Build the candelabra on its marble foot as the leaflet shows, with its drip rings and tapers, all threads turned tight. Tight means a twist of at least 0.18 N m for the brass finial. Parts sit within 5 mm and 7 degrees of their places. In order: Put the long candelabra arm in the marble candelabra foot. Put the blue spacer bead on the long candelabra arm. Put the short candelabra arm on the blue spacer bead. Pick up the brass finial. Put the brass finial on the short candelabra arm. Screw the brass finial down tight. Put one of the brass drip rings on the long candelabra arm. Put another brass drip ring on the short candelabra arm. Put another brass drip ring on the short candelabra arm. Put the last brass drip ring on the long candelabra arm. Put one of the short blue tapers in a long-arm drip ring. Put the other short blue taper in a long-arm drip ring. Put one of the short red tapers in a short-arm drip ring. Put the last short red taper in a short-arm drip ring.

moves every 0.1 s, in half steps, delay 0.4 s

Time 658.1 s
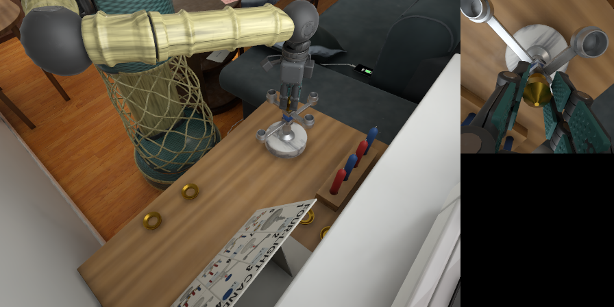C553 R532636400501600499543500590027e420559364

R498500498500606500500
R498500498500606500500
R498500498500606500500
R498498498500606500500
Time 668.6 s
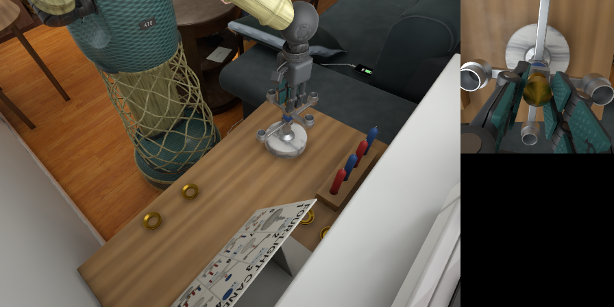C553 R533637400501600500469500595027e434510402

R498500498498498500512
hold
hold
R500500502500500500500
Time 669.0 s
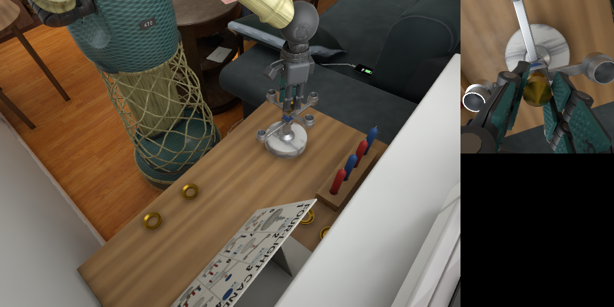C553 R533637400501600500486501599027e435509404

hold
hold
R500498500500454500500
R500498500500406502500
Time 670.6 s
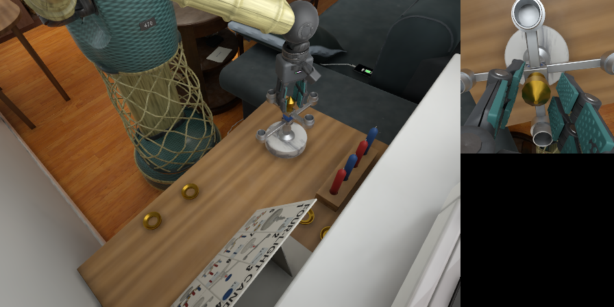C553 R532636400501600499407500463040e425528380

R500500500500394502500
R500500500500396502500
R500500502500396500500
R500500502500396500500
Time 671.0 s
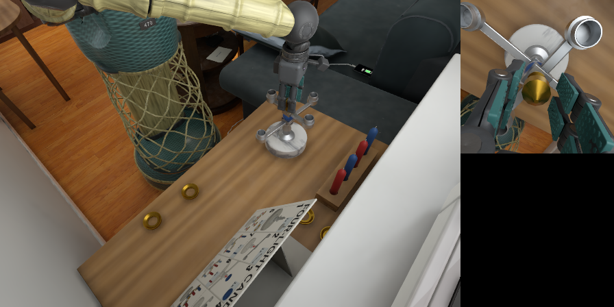C553 R532637400501600499474499403040e423538373

R500500502500396500500
R500500500500394500500
R500500500500396500500
R500500500500396502500
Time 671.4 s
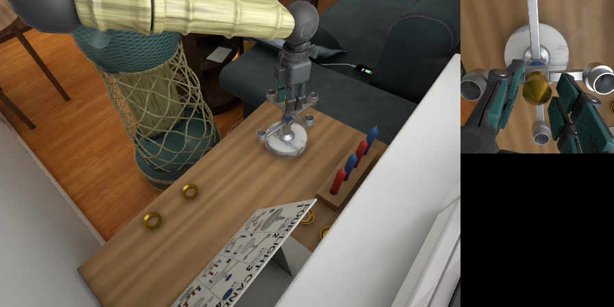C553 R532636400501600499550499414040e421546369

R500500500498394502500
R500500502498396500500
R500500502500396500500
R500500500500396500500
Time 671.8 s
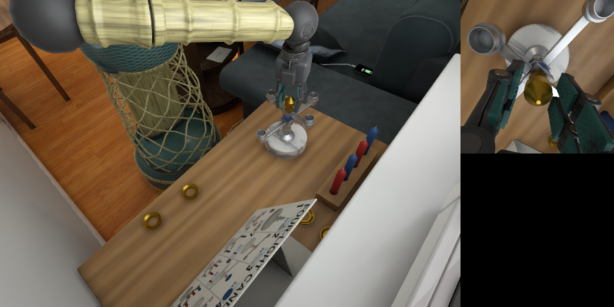C553 R532636400501600499597499475040e420552366

R500502500500396500500
R500500500500396500500
R500500500498408502500
R500500500498446500500
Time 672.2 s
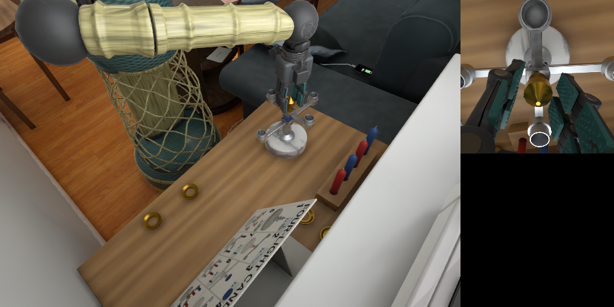C553 R532636400501600499585500552040e420557364

R500498502500482500500
hold
R500500500500502500481
hold
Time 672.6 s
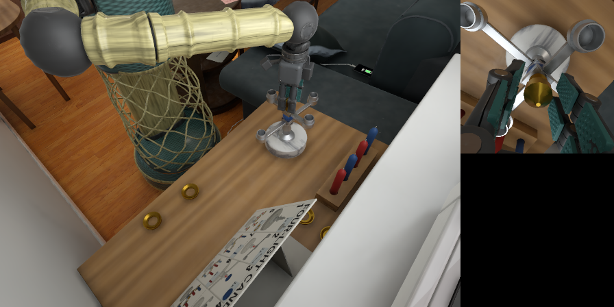C553 R532637400501600499532501595040e419560363

hold
hold
R500500500500510500500
R500500500500548500500
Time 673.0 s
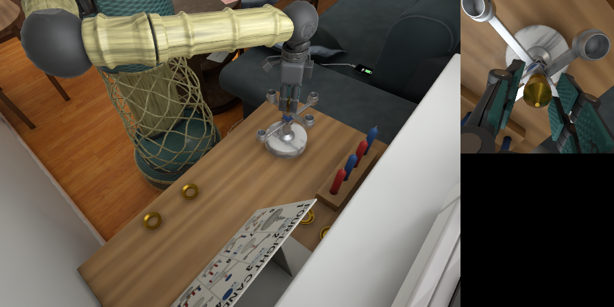C553 R532637400501600499529501596028e419560363

R500500500500586500500
R500500498500602500500
R500500498500604500500
R498500498500606500500
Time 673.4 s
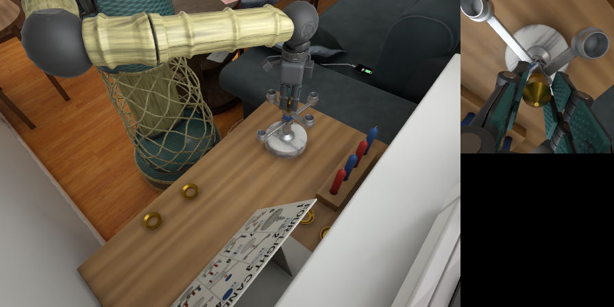C553 R532637400501600499536500593028e420560364

R498500498500606500500
R498500498500606500500
R498500498500606500500
R498500498500604500500
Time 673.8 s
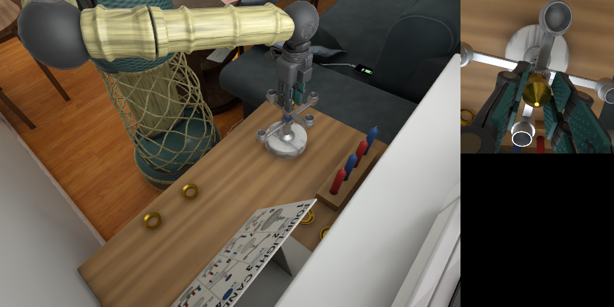C553 R532637400501600499585500552028e420556365

R498500498498604500500
R496500498498606500500
R496500498498606500500
R496500498500604500500
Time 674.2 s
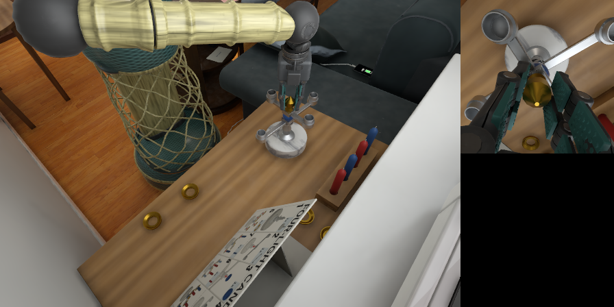C553 R533637400501600500594499466028e421550367

R496500498500604500500
R496500500500606500500
R496500500500604502500
R496500500500606502500
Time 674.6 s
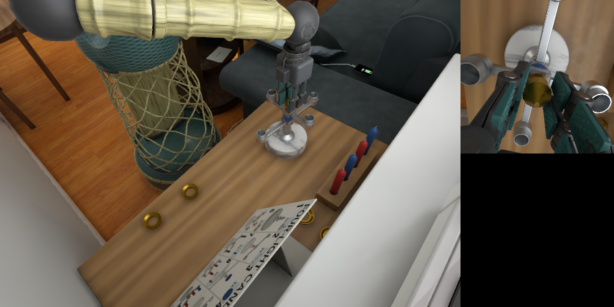C553 R533637400501600499542499409028e422544370

R496500500500608502500
R496500500498610502500
R496500500498610502500
R496500500500610500500
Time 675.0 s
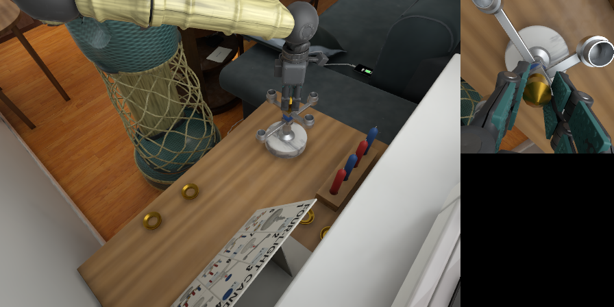C553 R533637400501600500475500403028e423539373

R496500500500610500500
R498500500500610500500e518452547
R498500500500610502500
R498500500500610502500
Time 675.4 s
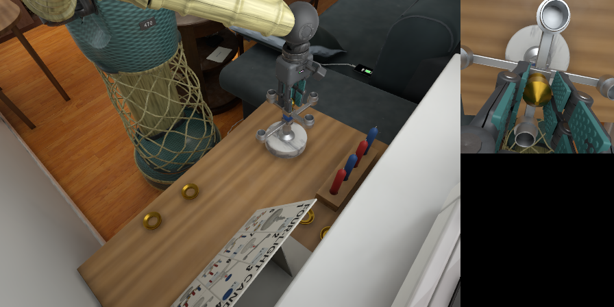C553 R533637400501600499408501462027e425528380

R498500500500610502500
R498500500498610502500
R498500500498610502500
R498500500498594500500
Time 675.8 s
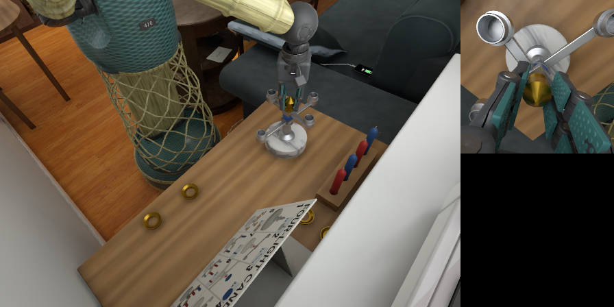C553 R533637400501600500410501543027e429519390

R498500498498556500500e518472545
R498500498498522500500e513482533
hold
hold
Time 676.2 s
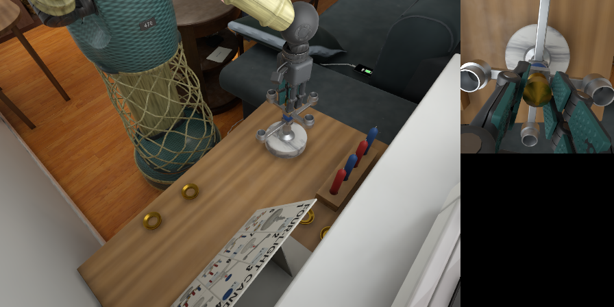C553 R533637400501600500469501595027e433511401

hold
R498498498498500500512
hold
hold
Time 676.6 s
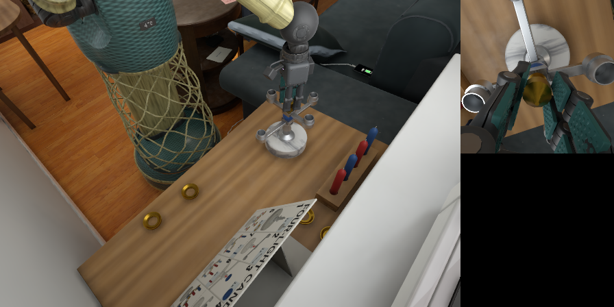C553 R533637400501600499486501599027e435509404

hold
hold
hold
hold
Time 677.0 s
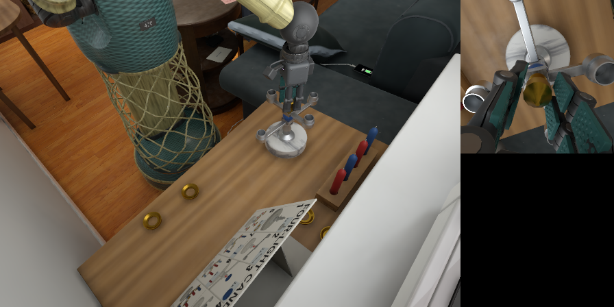C553 R532637400501600499486501599040e435509405

R500500502500456500500
R500502502500410502500
R498502498500394502500
R500500498500394500500
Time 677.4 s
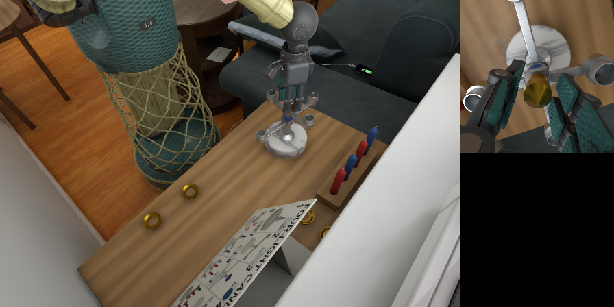C553 R532637400501600499486501599039e435509405

R500498502500394500500e480536450
R500500502500394500500
R500502502500394502500
R500502500500396502500
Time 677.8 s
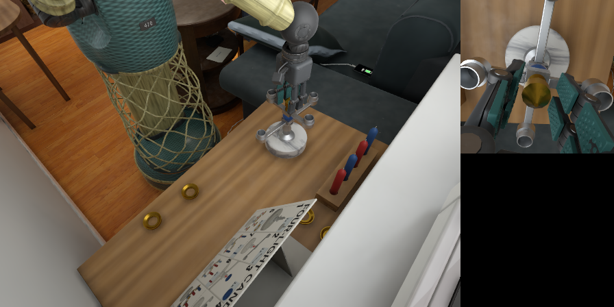C553 R532637400501600499430501572039e430516393

R502500502500394500500
R500498502500394500500
R498500500500394500500
R500500500500394500500
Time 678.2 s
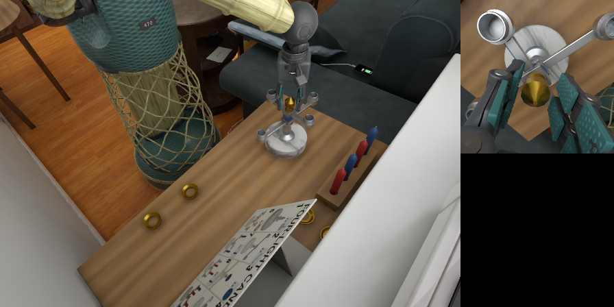C553 R532637400500600499400500499039e427525383

R500502500500396500500
R500500500500396500500e494532480
R500500502500394502500
R500500502500394502500
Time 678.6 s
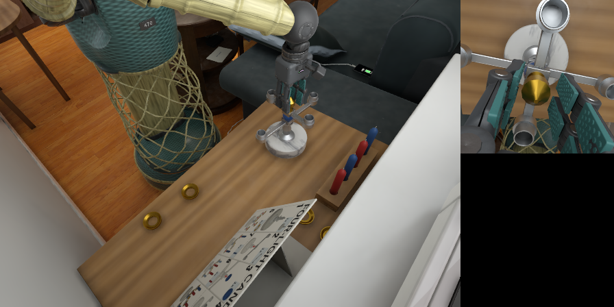C553 R532637400501600499431500428039e424534375

R500500500500394500500
R500500500500394500500
R500500500500396500500
R500500502500394500500
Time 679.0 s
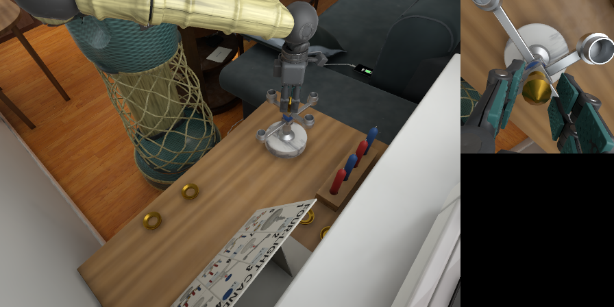C553 R532637400500600499504499400039e422542371

R500500500500394500500
R500500500498394500500
R500500502498396500500
R502500502500398502500
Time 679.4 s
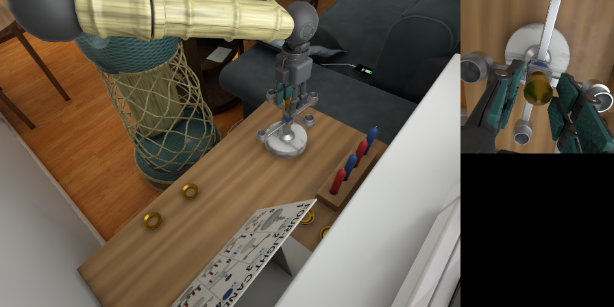C553 R532637400501600499574499433039e421549367

R500500500500398502500
R500500500500402500500
R500500502500434500500
R500500500500474500500
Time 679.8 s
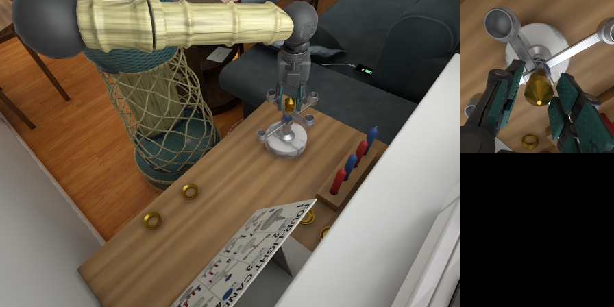C553 R532637400501600499600499506039e420554365

hold
R500500500500500500481
hold
hold
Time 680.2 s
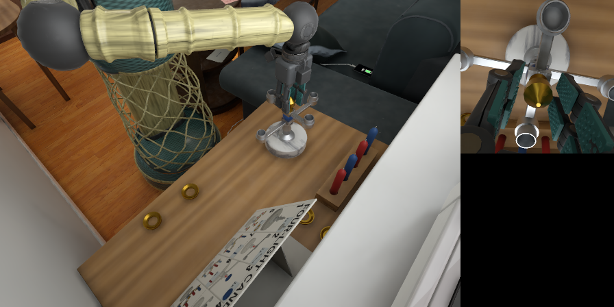C553 R532637400501600499580500560039e420557364

hold
R498498500500504500500
R498498500500536500500
R498498500500576500500
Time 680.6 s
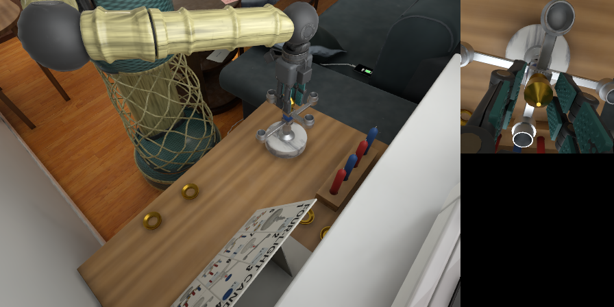C553 R533637400501600499580500560027e420557364

R498500500500598500504
R498500500500604500500
R498500500500604500500
R498500500500604500500
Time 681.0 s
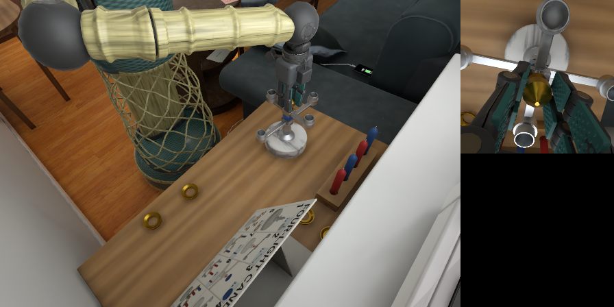C553 R533637400501600499590500545027e420556365

R498500500500602500500
R498500500500604500500
R498500500500604500500
R498500500500604500500
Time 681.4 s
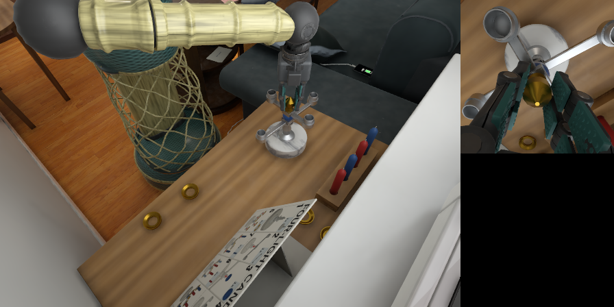C553 R533637400501600499595499470027e421551367

R498500500500606500500
R498500500500608500500
R498500500500608500500
R498500500500608500500
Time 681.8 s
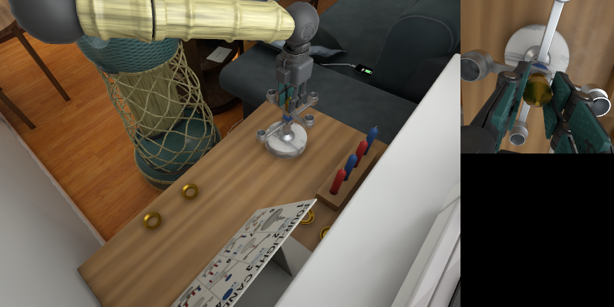C553 R533637400501600500548499412027e422545369

R496500500500610500500
R498500500500610500500
R498500500500608502500e515454535
R498500500500608502500
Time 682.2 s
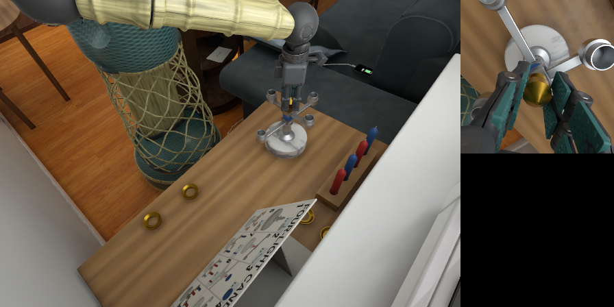C553 R533637400501600500470500405027e423538373

R498500500500608502500
R498500500498608500500
R498500500498608500500
R498500500500608502500
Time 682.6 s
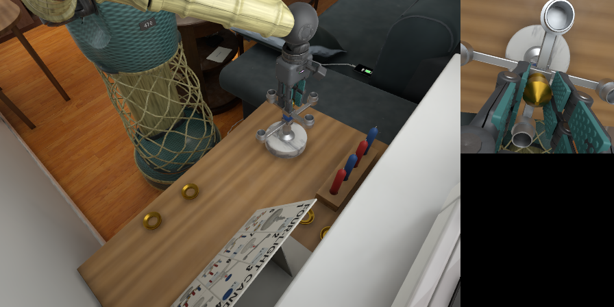C553 R533637400501600500410501457027e425529380

R498500500500608500500
R498500500500608500500
R498500500500600500500
R498500500498580502500e521466552
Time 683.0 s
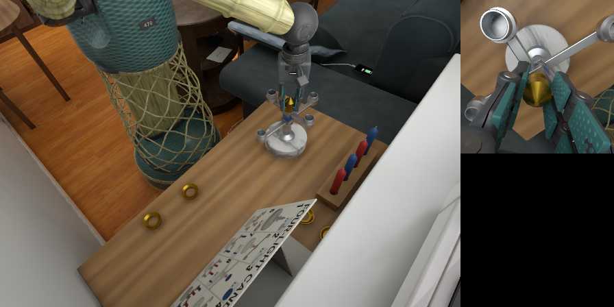C553 R533637400501600499407501536027e429520388

R498500498498560502500
R498498498500544500500
R498498498500530500500
R498498498500516500500e510488521
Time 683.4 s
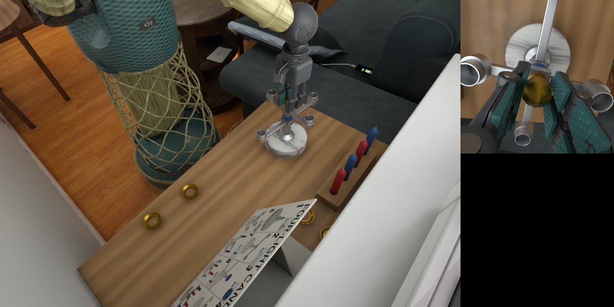C553 R533637400501600500457501590028e433513399

R498498498498508502512
hold
R498500500500500500500
hold
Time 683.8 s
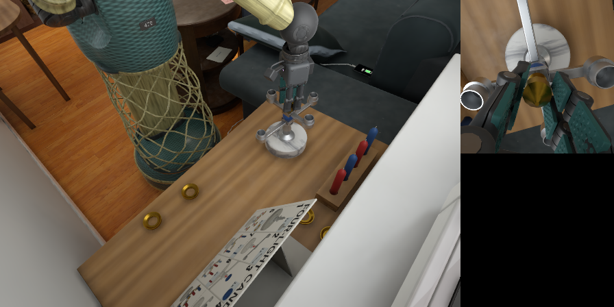C553 R533637400501600500484501599028e435510403

R500500500
hold
hold
hold
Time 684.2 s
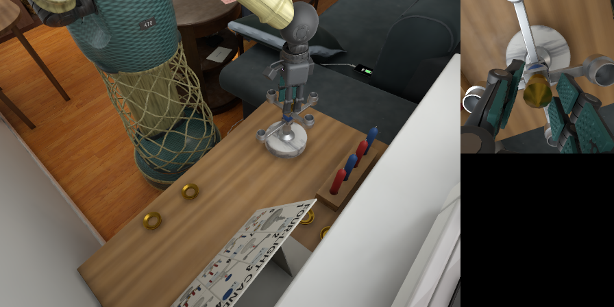C553 R532637400501600499486501599040e435509404

R500500502500456500500
R500500502500412500500
R500500498500398500500
R500500498500398500500
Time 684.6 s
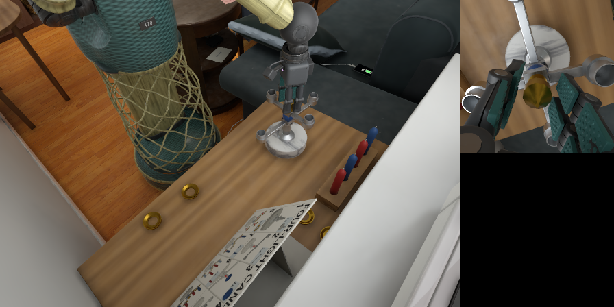C553 R532637400501600499486501599040e435509404

R500500502498396500500
R500500502498396500500e484536459
R500500502500396502500
R500500500500398502500
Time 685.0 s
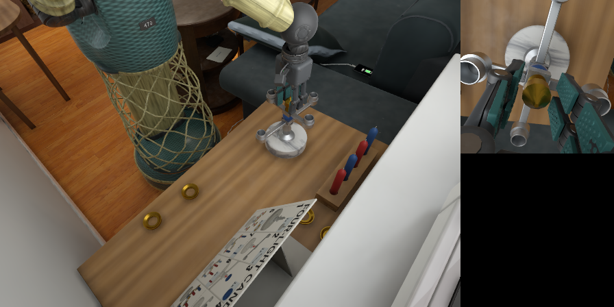C553 R532637400501600499424501565040e430517393

R500500500500398500500
R500500502500396500500
R500500502500396500500
R500500500500396500500
